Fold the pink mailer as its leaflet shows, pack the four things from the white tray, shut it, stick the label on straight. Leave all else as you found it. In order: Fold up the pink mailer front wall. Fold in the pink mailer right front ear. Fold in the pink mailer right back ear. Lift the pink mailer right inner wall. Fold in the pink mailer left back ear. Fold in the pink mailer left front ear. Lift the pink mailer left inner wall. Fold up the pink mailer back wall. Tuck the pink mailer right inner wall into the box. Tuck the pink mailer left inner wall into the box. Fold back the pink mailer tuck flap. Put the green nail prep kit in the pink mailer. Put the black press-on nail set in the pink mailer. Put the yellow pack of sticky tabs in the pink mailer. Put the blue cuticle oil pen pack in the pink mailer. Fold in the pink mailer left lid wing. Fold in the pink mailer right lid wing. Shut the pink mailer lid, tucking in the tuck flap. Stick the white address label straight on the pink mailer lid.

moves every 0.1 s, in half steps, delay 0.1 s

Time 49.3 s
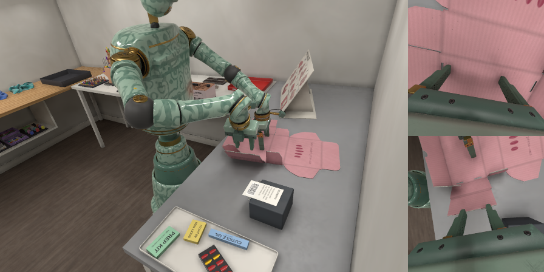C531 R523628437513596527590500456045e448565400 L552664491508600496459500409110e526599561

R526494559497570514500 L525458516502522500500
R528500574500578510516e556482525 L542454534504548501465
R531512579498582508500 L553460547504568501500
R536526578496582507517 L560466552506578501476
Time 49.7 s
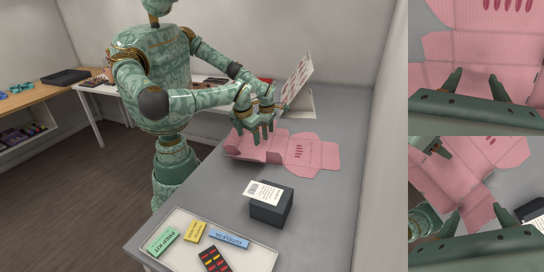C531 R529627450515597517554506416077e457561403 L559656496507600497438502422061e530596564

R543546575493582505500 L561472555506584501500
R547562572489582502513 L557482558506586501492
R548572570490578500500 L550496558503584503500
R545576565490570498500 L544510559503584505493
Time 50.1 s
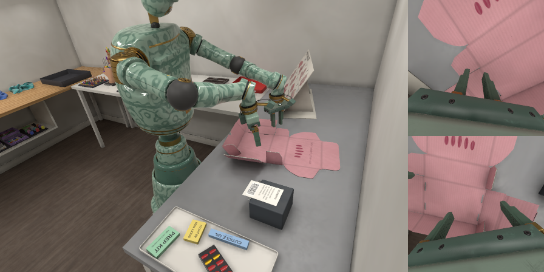C531 R539639466517598501495502400107e475562417 L572651508504600498404503474030e535591572

R537588553495550497500 L540518558503584503500
R528596539499530494500 L537522555503578503500
R516588522499516494500 L527534545503554503500
R506570510 L517544533502530500500
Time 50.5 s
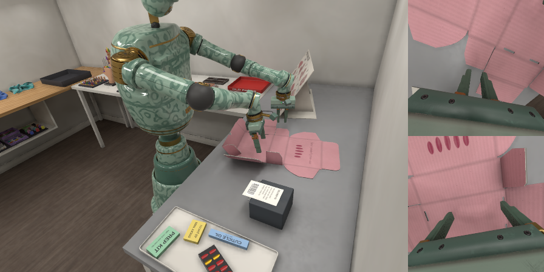C531 R547660478518598492462499407107e487576438 L582657521499600500406500534023e536591576

R502540502500502498500 L509542516
R498516500500500498503 L503532505
L500526500
L500522500
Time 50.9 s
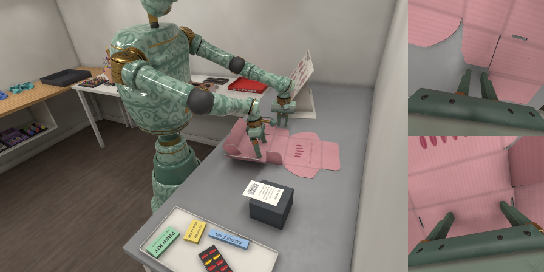C531 R547663478520598493461501408106e487579439 L582664523500600500408500539023e534592575

L500512500
hold
hold
hold
hold
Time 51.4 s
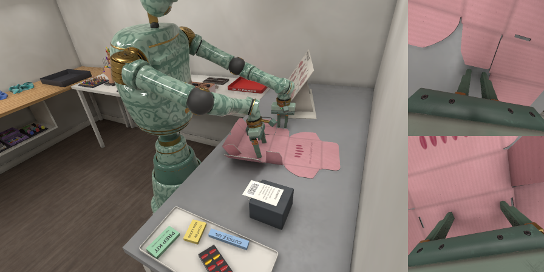C531 R547663478521598493461501408106e487579439 L582665523501600500408500539023e534593574

L500502492500506502500
L500500484500510502500
L497498479500508502500
L494498480
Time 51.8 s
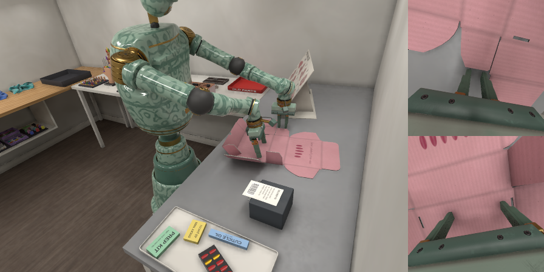C531 R547663478520598493461501408106e487579439 L582665521500600500410500543023e534593572

L499498487497502495500
L499496487492502488500
L498496491491502486500
L496496491490500488500
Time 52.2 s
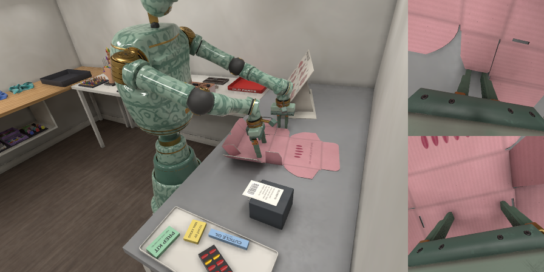C531 R547663478520598493462501408107e487579439 L582665521506600499410506544023e534593574

L496496491494490492500
L494498490498482502500
L494498490504486517500
L494496488508492530500
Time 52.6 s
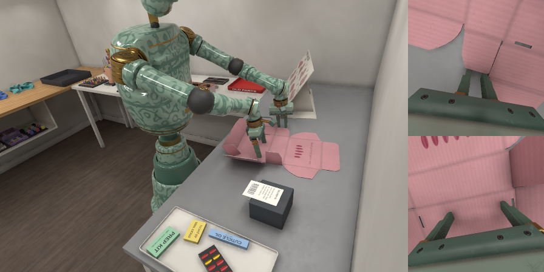C531 R547663478520598493462501408107e487579439 L582664521509600498407509536022e533595578

L495494487509496533500
L493494486506500528500
L492494488502510517500
L495498487495518505500
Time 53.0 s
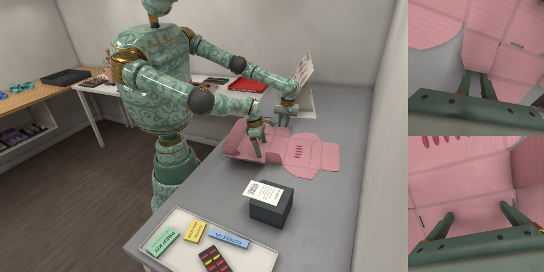C531 R547663478520598493462501408107e487579439 L582663520489599506407487535022e534588561

L495500485476512497500
L495498485458500495500
L494492488455492500500
L493484486457492507500e499518567
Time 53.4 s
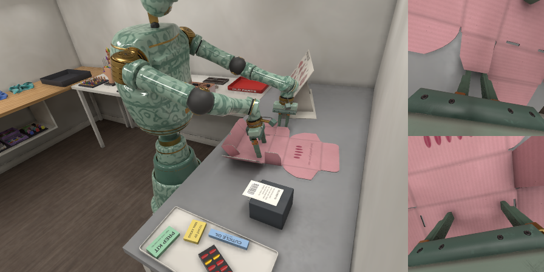C531 R547663478520598493462501408108e487579439 L581663519490598483409498542023e534593574

L492474480463496510500
L490466473466498513500
L481462455477498511500
L476462441488500506500
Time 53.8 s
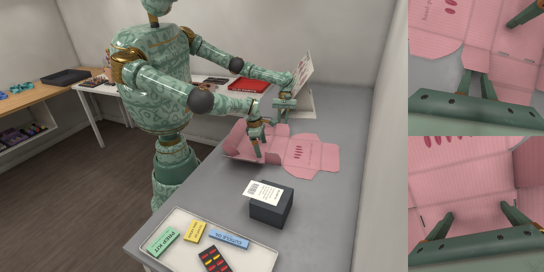C531 R547663478520598493462501408108e487579439 L579656514483591462408500540023e534594581

L472474432
L472492432
L474512435504498499500
L476528443513498495500
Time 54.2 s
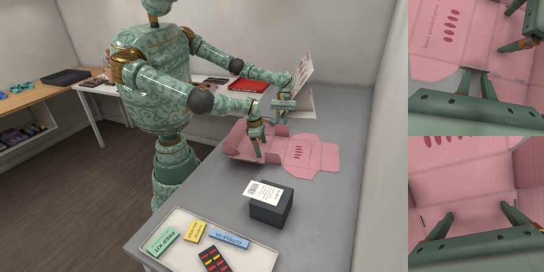C531 R547663478520598493462501408108e487579439 L573653501483590460408500540023e533594575

L481538457523500491500
L486542470529500488500
L494528482521500490500
L499510496
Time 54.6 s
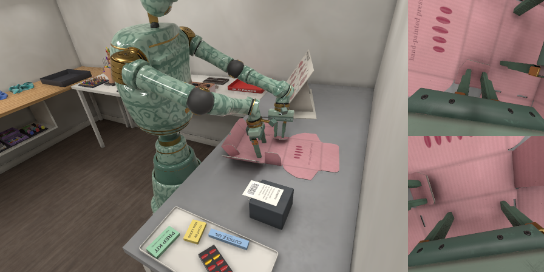C531 R547663478520598493462501408108e487579439 L570661492490597476408500540023e531593561

L507486516498500502500
L513464534491500504497
L512448556489500504500
R498514498 L506438575488500499494
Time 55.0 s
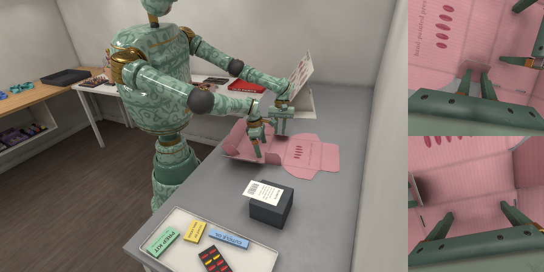C531 R547663478520598493462501408108e487579439 L571654499489596473408501540020e533593570

L490440588492500492500
L470452596499500485495
L456466597504500482500e487490630
L446474592504500482497
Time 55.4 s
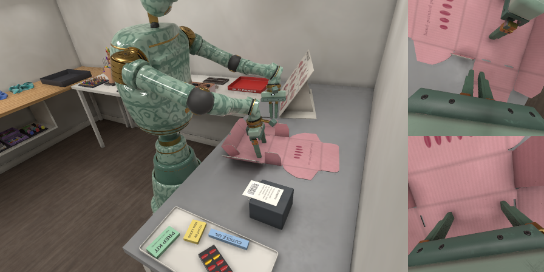C531 R547663478520598493462501408108e487579439 L565644519499595470409512539011e532593599

L432486585502500484500
L417498576501500488494
L410506570501500488500
L409512568501500488500
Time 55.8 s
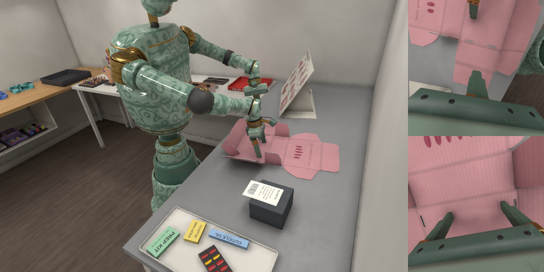C531 R547663478520598493462501408108e487579439 L551642534510595471410521539000e526592617

L409528549497500487500
L410546527490502488500
L424556499487504493500
L445558479486504497500
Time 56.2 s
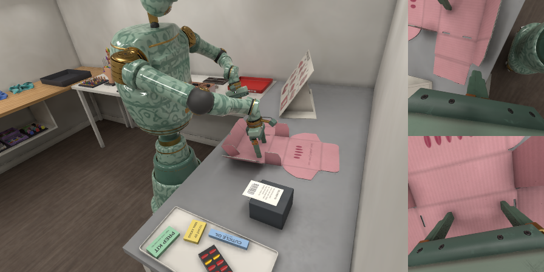C531 R547663478520598493462501408108e487579439 L531649543519592466413532538000e514591633

L467550472490504500500
L483538474494504501500
L494522482
L499508494500500502500
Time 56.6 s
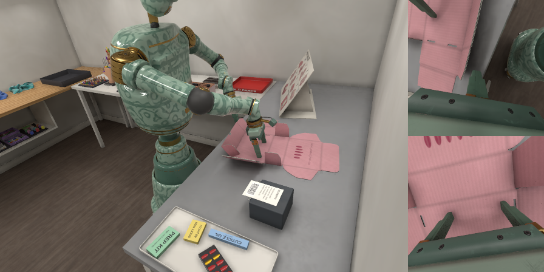C531 R547663478520598493462501408108e487579439 L524658537518589459414535538000e509598631

hold
hold
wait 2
L504500499
hold
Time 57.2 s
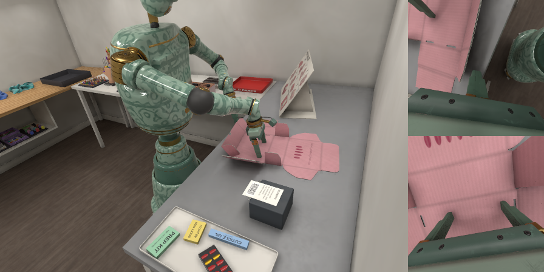C531 R547663478520598493462501408108e487579439 L524659537517589459414534537000e509599631

hold
hold
L507500495500502500500
L515498489498504500500
L538486484496504501500
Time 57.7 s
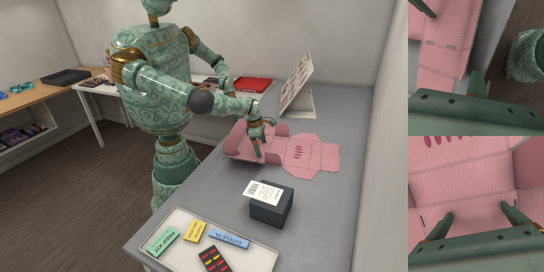C531 R547663478520598493462501408108e487579439 L525659536517589459414534538000e509599630

L560474481495504505500
L563470465495504513500
L552472444495504523500
L527476426496504528500
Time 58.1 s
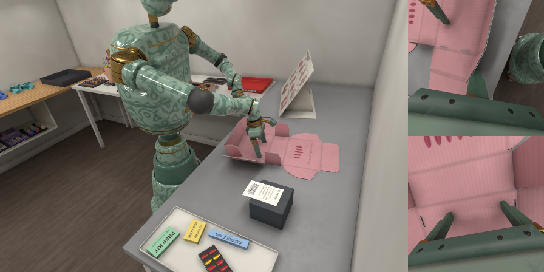C531 R547663478520598493462501408108e487579439 L535654531512589455414531540000e515597626

L503484421498502528500
L481496428500502527500
L464508441499502522500
L454516457495500513500
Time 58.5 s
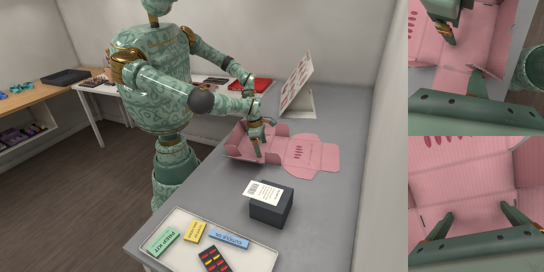C531 R547663478520598493462501408108e487579439 L536651514490588455410511542000e524600608

L459516474494500507500
L500498500500500500500
L547480521509500496510
L576476544522498495508
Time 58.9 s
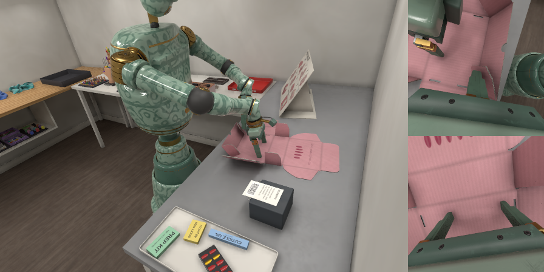C531 R547663478520598493462501408108e487579439 L533652511487588454410509542000e525600607

L582478562532498495506
L580484573536498496500
L576494581538500494506
L569510585537500492500
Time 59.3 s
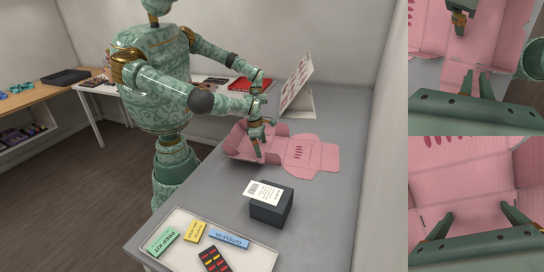C531 R547663478520598493462501408108e487579439 L548648522491596472409503542016e531592606

L564524588531498491503
L558532587525498489500
L551538581521500490500
L535542561
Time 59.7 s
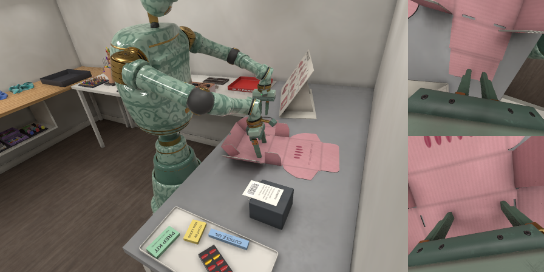C531 R547663478520598493462501408108e487579439 L563654543498600497409500542022e532588609

L520544539
L510538519502500498500
L503532505
L502526498
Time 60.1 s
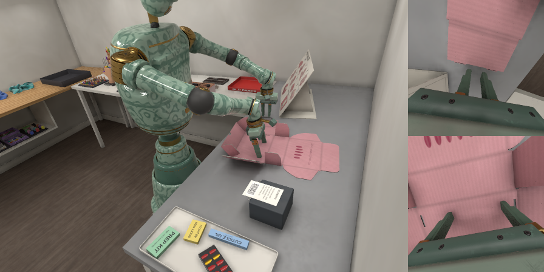C531 R547663478520598493462501408108e487579439 L567662551500600500409500542022e531590610

L500520500
L500512500
hold
hold
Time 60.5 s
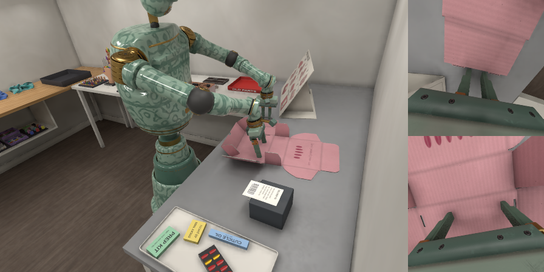C531 R547663478520598493462501408108e487579439 L567665550500600500409500542022e530591609

L502502498500506502500
L503500497500510502500
L500500490502508502500
L497500487502506500500
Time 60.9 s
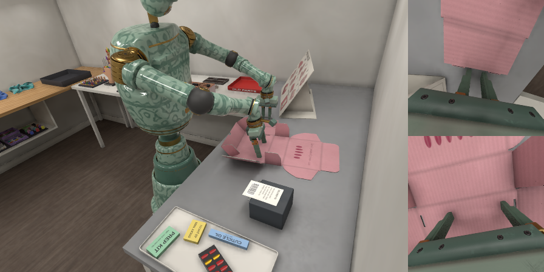C531 R547663478520598493462501408108e487579439 L568665550500600500411500546022e530592608

L496500489497504493500
L498498491492502488500
L498496491491500486500
L498496491490498488500
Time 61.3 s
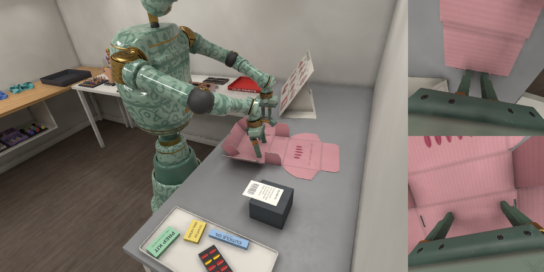C531 R547663478520598493462501408108e487579439 L568665549506600498412506547022e529592611

L495498493493490494500
L495498493498482502500
L495498493505486515500
L496496491509492531500
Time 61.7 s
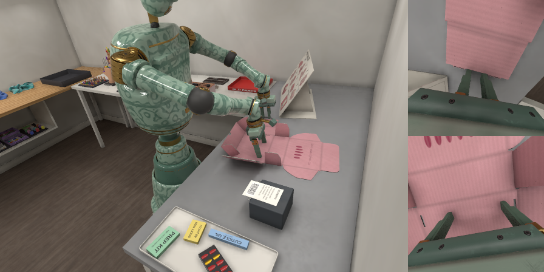C531 R547663478520598493462501408108e487579439 L567665549510599497409511540022e528592612

L496494489509496533500
L497494487506500528500
L497494487503512515500
L499496487495518503500
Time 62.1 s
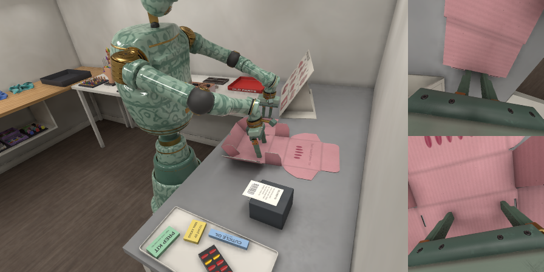C531 R547663478520598493461501408107e487579439 L567664549490599505408488538023e533591603

L497498487476510499500
L495498487455498498500
L495488485452494502500
L493478484457494507500
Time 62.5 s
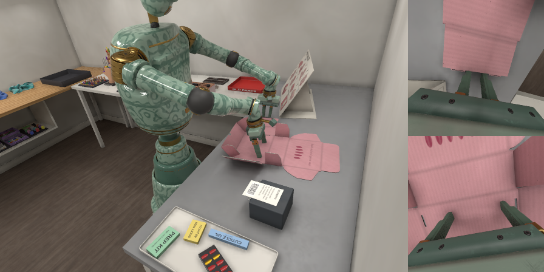C531 R547663478520598493462501408107e487579439 L567664548489599491411495545022e530592609

L491464477456496515500
L488454471454498520500
L483448459456500521500
L477446448461500518500
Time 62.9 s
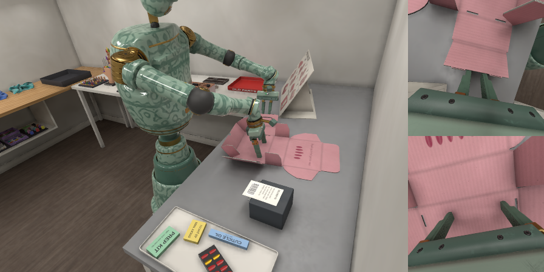C531 R547663478520598493462501408107e487579439 L565656545481590460410500543022e526592617

L472446434475500511500
L468446425488500506500
L464458416498500502500
L461474411507500497500
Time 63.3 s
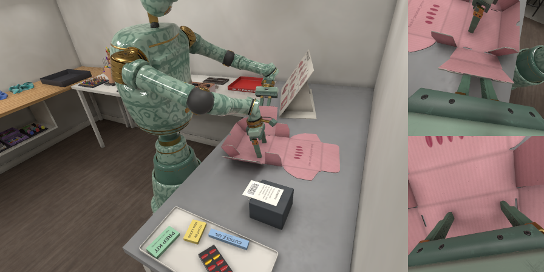C531 R547663478521598493462501408107e487579439 L559645531473578444410500543022e526592616

L460492413513500495500
L465504427516500491500
L489500477514500493500
L516486530511500496500
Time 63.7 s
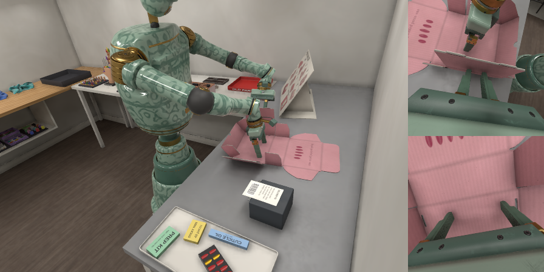C531 R547663478520598493462501408107e487579439 L550642512477585452410500543022e531592605

L538472570512500494500
L549462585516502491507
L558450581525502489500
L563448565531500489533
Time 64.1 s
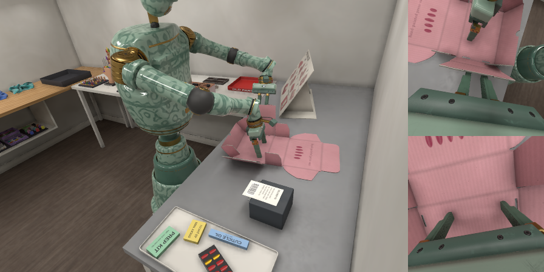C531 R547663478520598493462501408107e487579439 L557636525481590460410501543022e532586611

L557466519531500489500
L546486467529500490540
L538504424526502494540
L532516405526500496540
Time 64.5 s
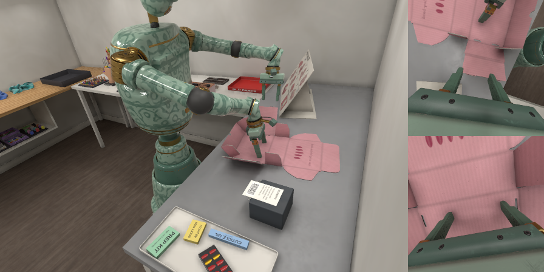C531 R547663478521598493462501408107e487579439 L569629530489597480410499543062e539578603

L523528409521496497528
L513538423515494495500
L504552444511490496500
L499560459507486497500
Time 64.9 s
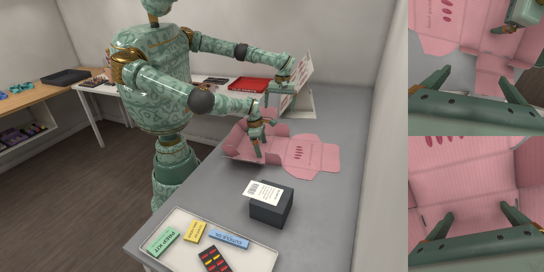C531 R547663478520598493462501408107e487579439 L574636510493600497408494540110e541578572

L498566465505484497500
L497566467505484497500
L496556472505486497500
L497542479503490497500
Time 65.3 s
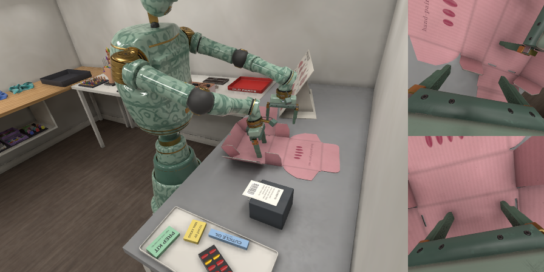C531 R547663478520598493462501408107e487579439 L574648503494600500405494530110e537581562

L498524489
L501508496500498500500
hold
hold
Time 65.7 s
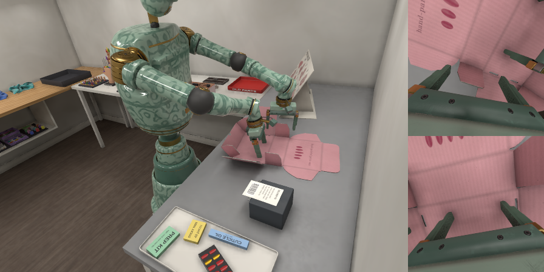C531 R547663478520598493462501408107e487579439 L573653500495600501403495525110e534583556

R497518497495504503500 L500512498
R497520497493506505500 L496520499500498500500
R498522498 L487516503
L479506512
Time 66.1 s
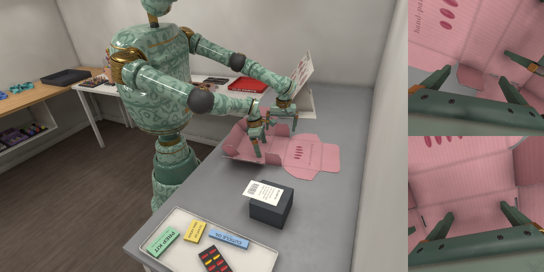C531 R547663478520598492460500408107e487579440 L572655500495600501403495524110e534583555

L477490513497500503500
L481476510496500507500
L475470513495500511500
L468466515495498513500
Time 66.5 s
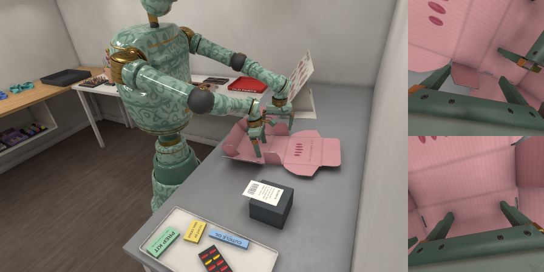C531 R547663478520598492460501408106e487579440 L568653502494600499403494524110e536585563

L460468522495500515500
L454472524492504517500
L446482529492510517500
L444492532494516517500
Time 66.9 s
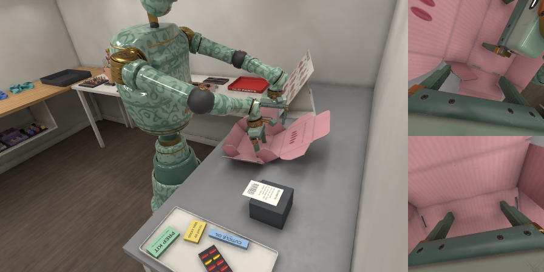C531 R547663479520598492460501408106e487579440 L559645506484599493404486526110e539585578

L444506541498532516500
L452516542503544513500
L471518528506532510500
L488514510
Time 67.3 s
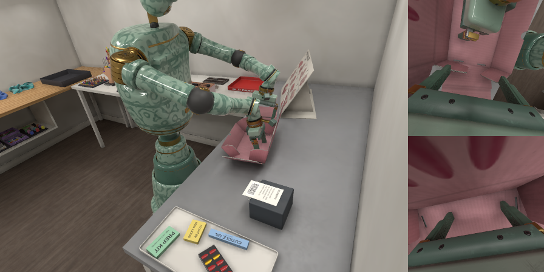C531 R547663479520598492460501408106e487579440 L548644515476597497414481548110e538586584

hold
hold
R499520496 L498516502497500495500
R499518496 L498520502491500486500
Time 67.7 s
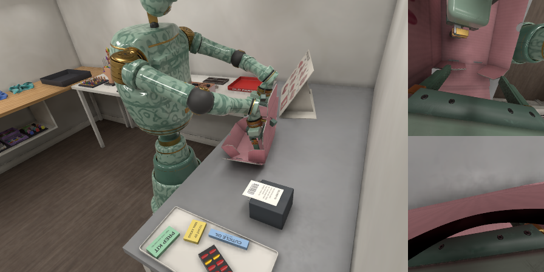C531 R547663479520598492460501408106e487579440 L547645515476597498415480549110e538586584

L502518500492498488500
L509514496497496495496
L515516489497494493500
R499518496 L518518486494492490493
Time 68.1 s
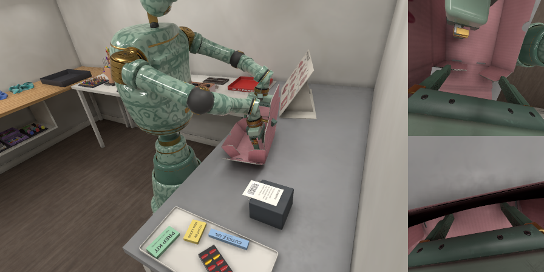C531 R547663479520598492460501408107e487579440 L548646515485599493413490549108e537588588

L517518487492490488500
L515518489494490488497
L508520494496492491500
L501518496
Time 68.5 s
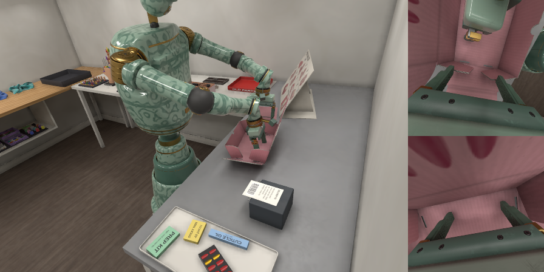C531 R547663479520598492460501408107e487579440 L552646512493599488410499544097e537589588

hold
hold
R497502493495502503500 L498518502
R494482488497502503492e503480488 L498520502
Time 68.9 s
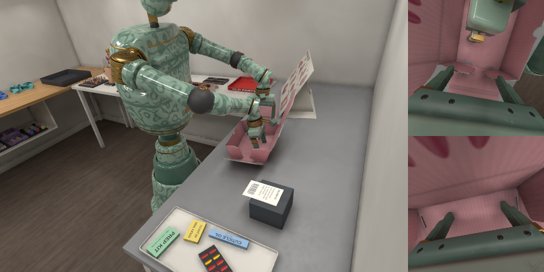C531 R547663479520598492460501408107e487579440 L552646511494599487409500542096e537589588

R487450483498500502500e499458469
R480422479498498498478
R468404478499500496500
R459398472499500496480
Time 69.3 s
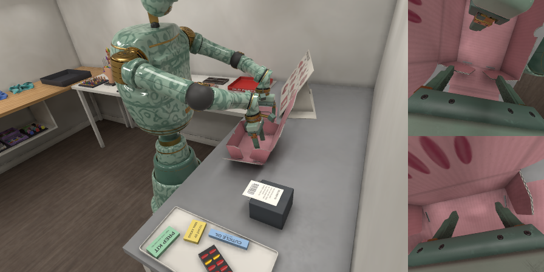C531 R544651475521597491460500408078e485568430 L553646511495599487409501542096e536589589

R453416453505500497500
R450440429511498498479
R449464409517496496500
R448478396522494495479
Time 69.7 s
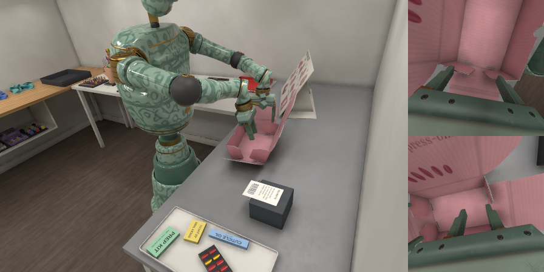C531 R533634463525597496462506408037e470559411 L553646511495599487409501542096e536589589

R445486391524494495500
R446488392524494495493
R448504394526494494500
R453522399528494492500
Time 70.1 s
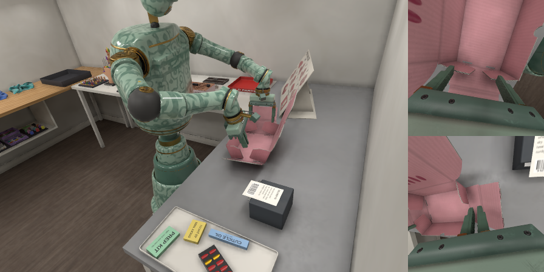C531 R523631442529595512466522409008e448560399 L553646511495599487409501542096e536589589

R465544420529494490500
R478560450525494487500
R496562491519494490500
R511554523512496494500
